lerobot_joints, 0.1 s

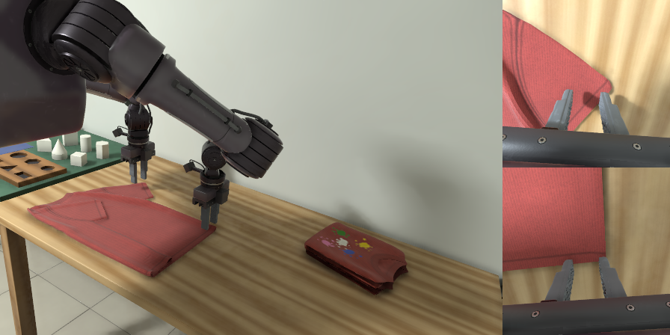R joints 46 40 -67 86 -78 -32 36, 458 -195 40, 3 0 -100, 100 0 3, 32. L joints 59 26 -77 65 -74 -25 31, 537 159 41, 3 0 -100, 100 0 3, 34. Torso joints 811. Base. Camera -310 -693 581, 83 42 -37, 49 -86 12
{"right_j1.pos": 46.4, "right_j2.pos": 39.7, "right_j3.pos": -67.0, "right_j4.pos": 86.3, "right_j5.pos": -77.7, "right_j6.pos": -32.4, "right_j7.pos": 35.8, "right_grip.pos": 29, "left_j1.pos": 58.9, "left_j2.pos": 26.4, "left_j3.pos": -76.5, "left_j4.pos": 64.5, "left_j5.pos": -74.1, "left_j6.pos": -25.0, "left_j7.pos": 31.1, "left_grip.pos": 31, "t1.pos": 811.0, "forward.pos": 0.0, "left.pos": 0.0, "turn_left.pos": 0.0}

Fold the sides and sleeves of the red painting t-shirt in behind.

{"right_j1.pos": 48.4, "right_j2.pos": 38.5, "right_j3.pos": -69.9, "right_j4.pos": 83.0, "right_j5.pos": -76.5, "right_j6.pos": -30.2, "right_j7.pos": 34.8, "right_grip.pos": 29, "left_j1.pos": 59.5, "left_j2.pos": 23.3, "left_j3.pos": -77.2, "left_j4.pos": 58.6, "left_j5.pos": -73.7, "left_j6.pos": -23.8, "left_j7.pos": 28.6, "left_grip.pos": 31, "t1.pos": 810.8, "forward.pos": 0.0, "left.pos": 0.0, "turn_left.pos": 0.0}
